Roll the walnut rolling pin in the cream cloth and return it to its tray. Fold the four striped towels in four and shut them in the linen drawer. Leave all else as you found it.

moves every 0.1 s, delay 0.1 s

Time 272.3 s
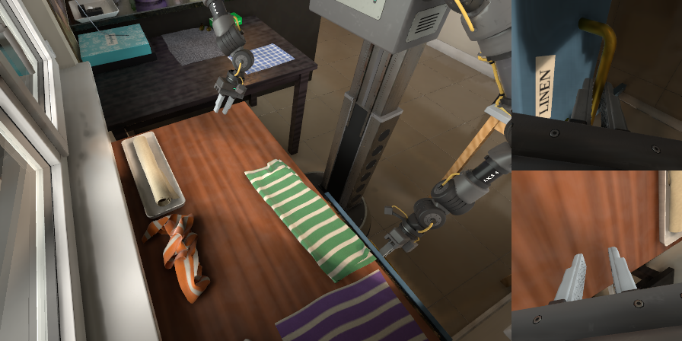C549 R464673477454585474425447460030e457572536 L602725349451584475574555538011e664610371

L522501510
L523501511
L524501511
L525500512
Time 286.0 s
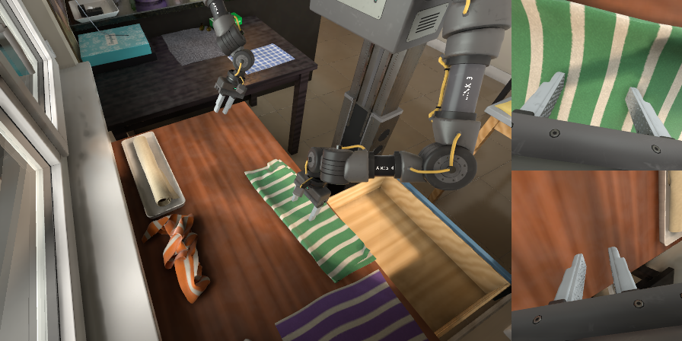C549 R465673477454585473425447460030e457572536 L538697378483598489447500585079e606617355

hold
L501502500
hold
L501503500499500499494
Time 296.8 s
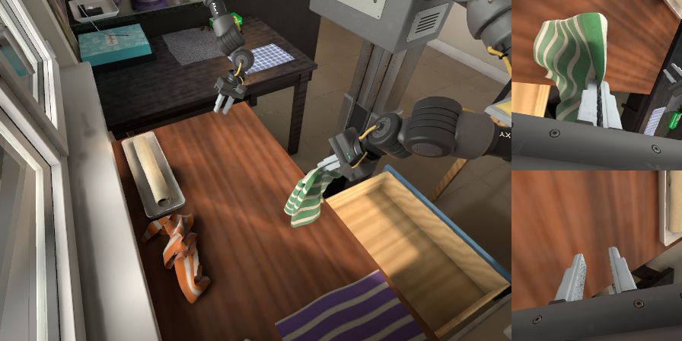C549 R464673477454585474425447460030e457572536 L543637372453581535456444570003e633583329

L510499517503502501500
L513499523503502501500
L517499529503502501500
L518498531503502501500
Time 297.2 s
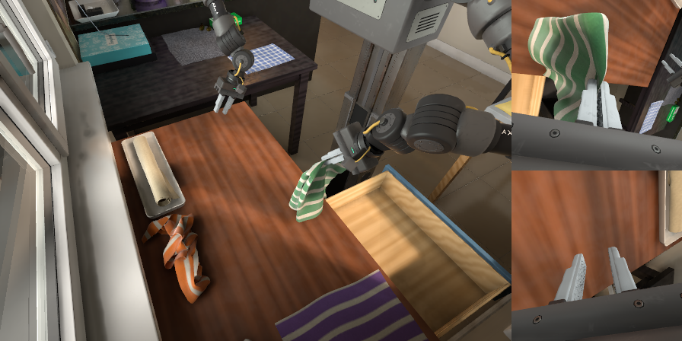C549 R464673476454585474425447460030e457572536 L547637379454580539458441569003e636583330

L519499531503503501500
L518499530503503500500
L518502530504503500500
L517504530504503501500
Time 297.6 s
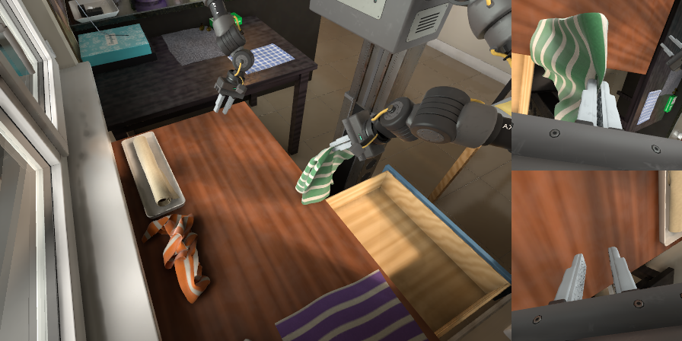C549 R464673477454585474425447460030e457572536 L554636390455578543460439569003e640583331

L518508532503503501500
L519511532503503500500e507505505
L519515531503503500500e508504505
L517518527503503501500e511507509
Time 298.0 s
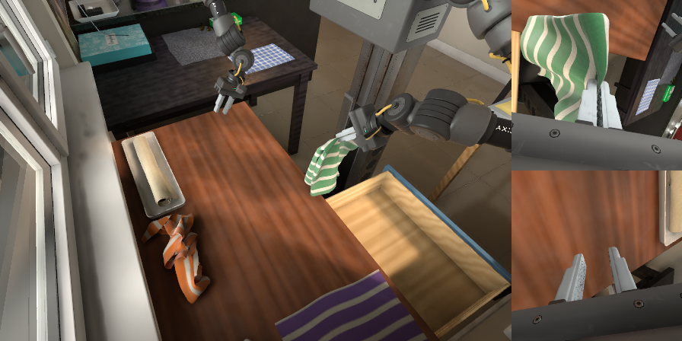C549 R465673477454585474425447460030e457572536 L562640404456576549464435567003e643587334

L514519521503502501500
L512520515502502500500
L508522509501501500500
L505525504
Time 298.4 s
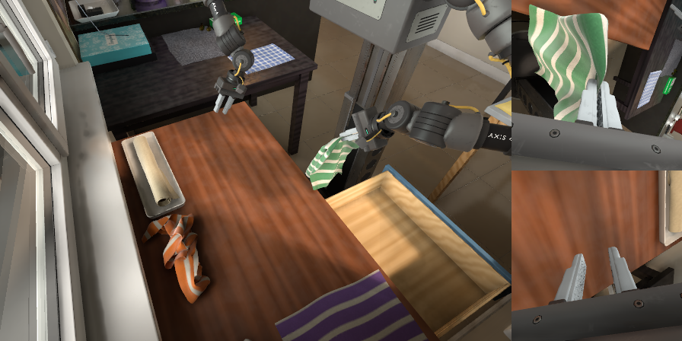C549 R464673477454585474425447460030e457572536 L567647411457574552466433566003e648590338

L504528502500499501500
L503532502
L503535502
L502536501500499501500
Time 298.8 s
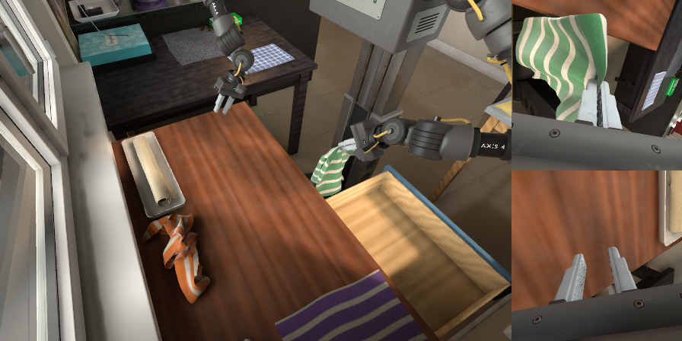C549 R464673477454585474425447460030e457572536 L569660413456573552466433566003e652595344

L502536501
L502535501499499501500
L502532501
L501529500
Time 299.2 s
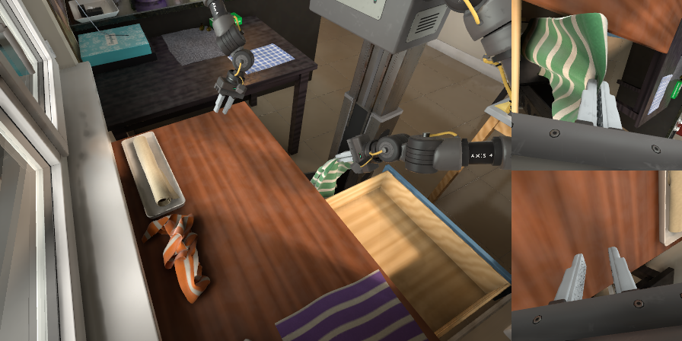C549 R464673477454585474425447460030e457572536 L570674413455573552466433566003e654601351

L501526498500499501500
L502524495
L505522490499499501500
L506520486
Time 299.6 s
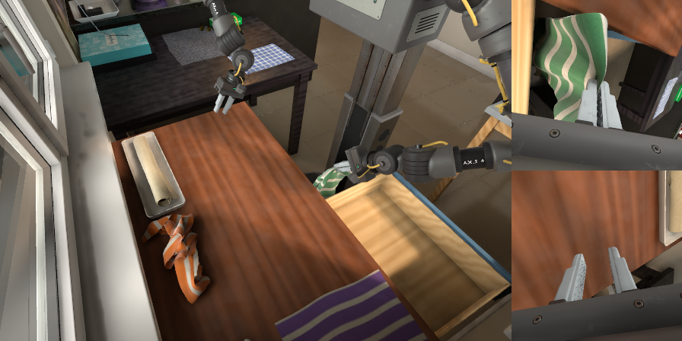C549 R464673477454585474425447460030e457572536 L570685412454573551466432566003e654605355

L508519483
L509519481
L511517479500499501500
L511515478499499501500
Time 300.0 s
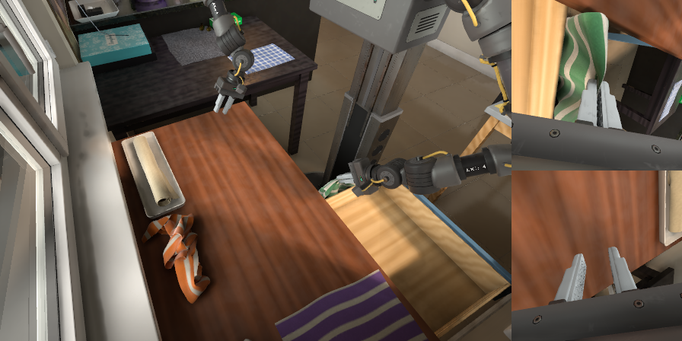C549 R464673477454585474425447460030e457572536 L574693405453573550466433566003e654605355

L511512479499499501500
L511510479
L511508479
L511507478499500500500
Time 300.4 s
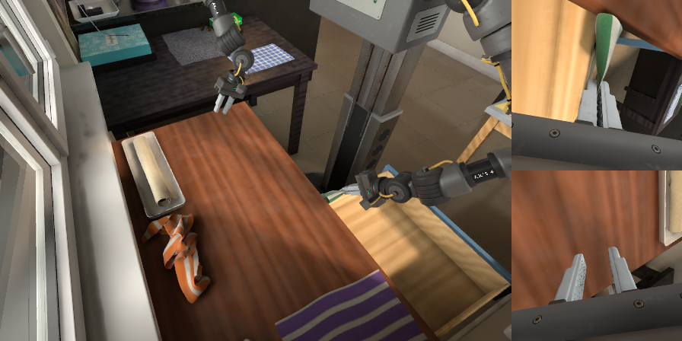C549 R465673477454585474425447460030e457572536 L578698396452573549466433566003e656603354

L513506476
L515505474499500499500
L514504473499500499500
L514504473
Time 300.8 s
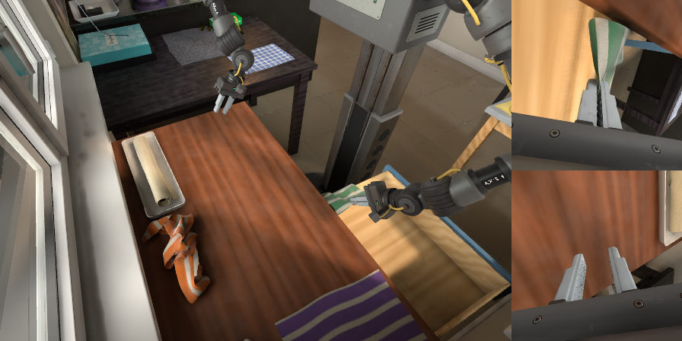C549 R464673477454585474425447460030e457572536 L583700387452574548466434567003e656600352

L513504476499500500500
L511503480499500500500
L508502485499500499500
L505501489
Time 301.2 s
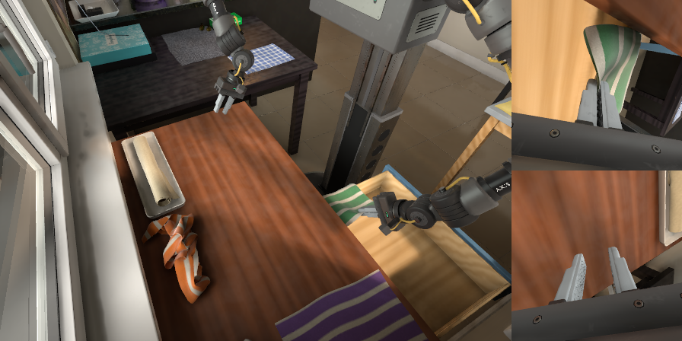C549 R464673476454585474425447460030e457572536 L588701378453574547466435568003e657598349

L503500495
hold
hold
hold
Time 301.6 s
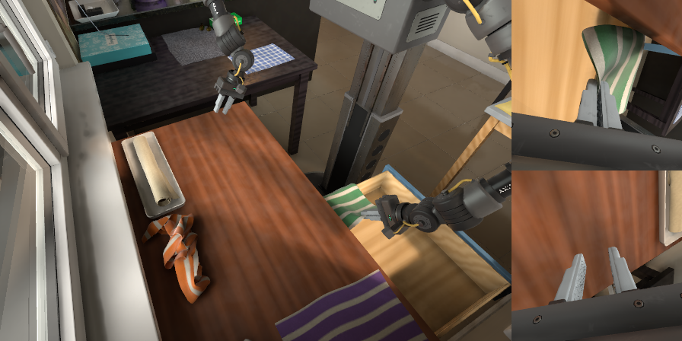C549 R464673477454585474425447460030e457572536 L589702375453575547465435568003e657597348

hold
hold
L500500500
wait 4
L501503498499500500500
L502506496
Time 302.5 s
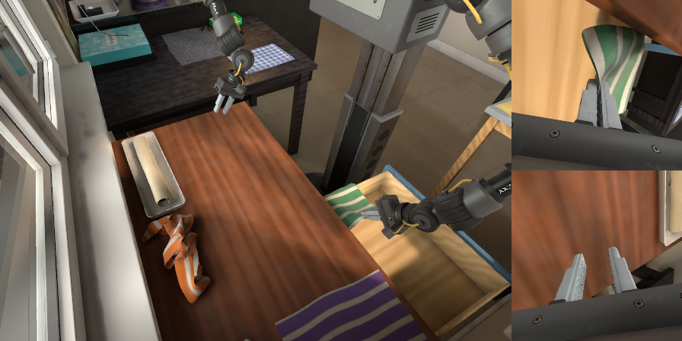C549 R464673477454585474425447460030e457572536 L589702376453575547465435568003e657597348

L503511494499500500500
L505515491499500500500
L506519488498499499500
L507521485
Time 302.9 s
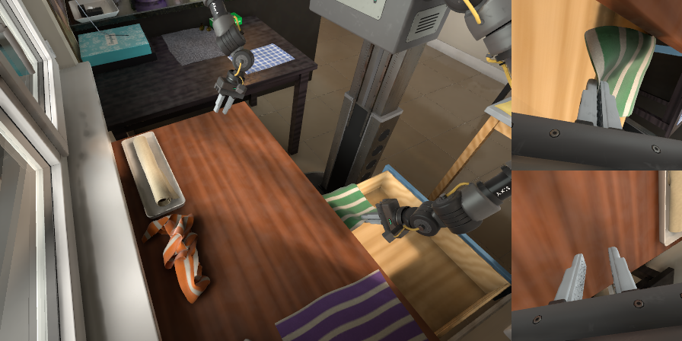C549 R464673477454585474425447460030e457572536 L591706373453575546465436569003e655599349

L508522485498500499500
L508522483498500499500
L507521484498500499500
L508518484498500499500
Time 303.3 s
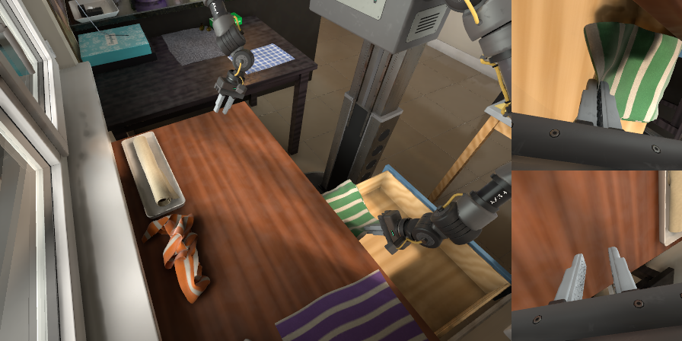C549 R465673477454585474425447460030e457572536 L594714367454577544464438570003e651604351

L508516486498500499500
L507513485
L508513485499500499500
L508512484498500499500
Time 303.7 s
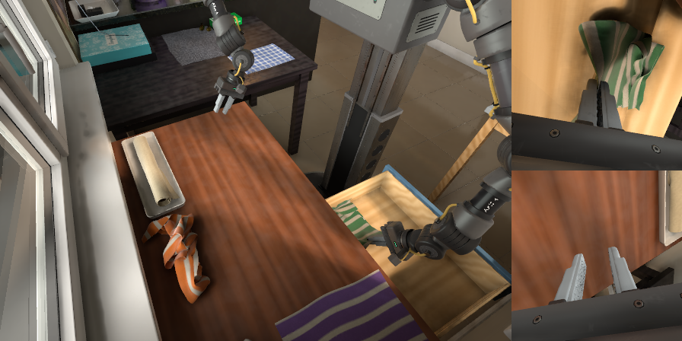C549 R464673477454585474425447460030e457572536 L596721361454578542463440571003e646608352

L508511484
L508510485
L508508484499500499500
L507507485
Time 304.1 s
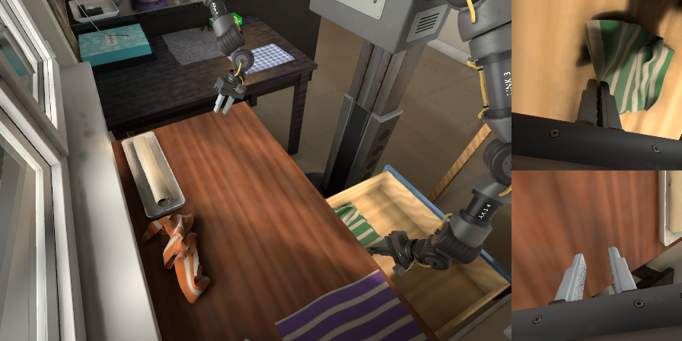C549 R464673477454585474425447460030e457572536 L600726355455579541463441572003e639611353

L508505485498500499500
L508504485
L509503484
L509503483499500499500
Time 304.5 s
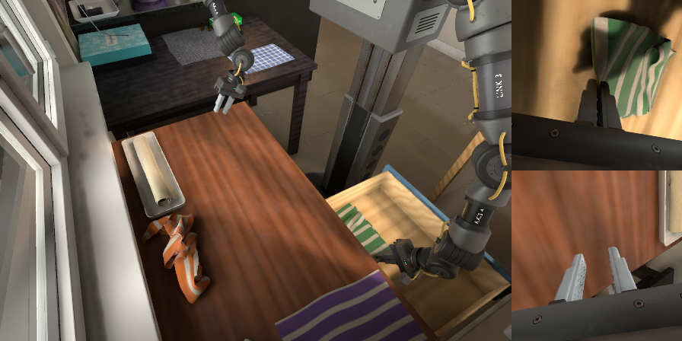C549 R464673477454585474425447460030e457572536 L603728349456580540462443573003e633613353

L509502482
L508502484499500499500
L508502485
L507502487498500500500
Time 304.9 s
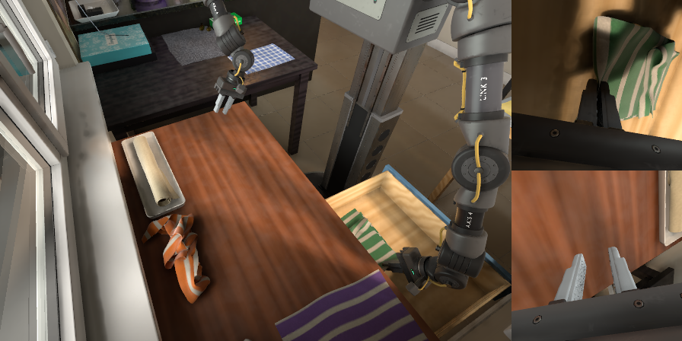C549 R464673476454585474425447460030e457572536 L607729342456581539462444574003e624616354

L504501491
L503501494
hold
hold
